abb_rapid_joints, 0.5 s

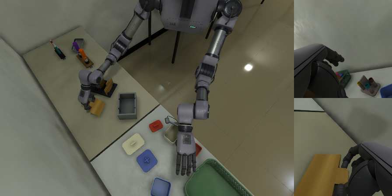R joints 21 31 73 32 -60 4, 577 -509 47, 1 9 -100, 98 -19 -1, 18, tips 15 23 108, 23 68 109, 5 44 68, -12 41 60, -27 38 55. L joints 50 -7 62 156 43 -163, 816 116 269, 55 11 -83, -82 -12 -56, 96, tips 15 12 123, 26 -105 124, 5 -106 125, -16 -106 122, -40 -102 103. Torso joints 439. Base. Camera 923 6 996, -46 -14 -88, -26 97 -1
T_ROB_R: MoveAbsJ [21.0,30.7,73.1,31.8,-59.5,3.6], vmax, fine, tool0;
T_ROB_R: g_MoveTo 17.6;
T_ROB_R: Set_thumb [15.1,23.3,108.3];
T_ROB_R: Set_index [22.8,68.0,109.3];
T_ROB_R: Set_middle [5.0,43.8,67.7];
T_ROB_R: Set_ring [-11.5,41.1,59.7];
T_ROB_R: Set_little [-27.3,38.3,54.8];
T_ROB_L: MoveAbsJ [49.9,-7.4,61.6,156.0,42.8,-163.2], vmax, fine, tool0;
T_ROB_L: g_MoveTo 96.0;
T_ROB_L: Set_thumb [15.0,12.0,123.1];
T_ROB_L: Set_index [25.9,-105.4,124.4];
T_ROB_L: Set_middle [5.0,-106.2,125.3];
T_ROB_L: Set_ring [-16.1,-106.3,121.7];
T_ROB_L: Set_little [-39.7,-102.0,103.2];
Set_torso [439.2];
Set_base [0.0,0.0,0.0];

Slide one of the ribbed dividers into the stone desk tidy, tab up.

T_ROB_R: MoveAbsJ [19.3,24.1,84.5,5.6,-66.2,5.8], vmax, fine, tool0;
T_ROB_R: g_MoveTo 2.5;
T_ROB_R: Set_thumb [16.5,27.4,107.2];
T_ROB_R: Set_index [22.8,63.1,108.3];
T_ROB_R: Set_middle [5.0,43.8,65.7];
T_ROB_R: Set_ring [-11.5,42.1,57.7];
T_ROB_R: Set_little [-27.3,39.3,52.8];
Set_base [0.0,-0.1,0.0];
